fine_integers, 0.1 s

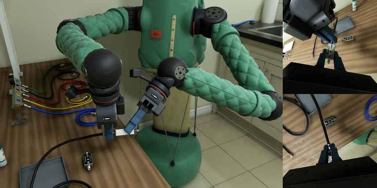R 963 61 134, -17 -9 -98, -88 -44 19, 10. L 934 108 139, 68 -41 -61, -73 -37 -57, 24. Camera 1457 336 534, -84 -30 -45, -33 94 -1
96271,6119,13428,25332,-15586,-1527,1046,93367,10758,13885,-21323,16867,-13290,2398

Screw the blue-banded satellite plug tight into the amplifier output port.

96318,6202,13553,25315,-15643,-1528,47,93363,10708,13741,-21429,16925,-13220,25
